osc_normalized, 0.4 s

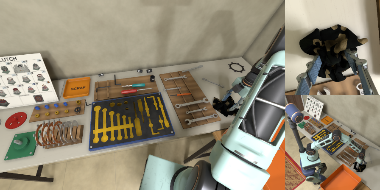R 552 -223 41, 0 0 -100, -88 -47 0, 63. Base. Camera -8 157 680, 58 18 -80, 30 -96 0

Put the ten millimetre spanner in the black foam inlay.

[-0.049, 0.102, 0.332, 0.000, -0.003, 0.013, 0.36, 0.000, 0.000, 0.000]
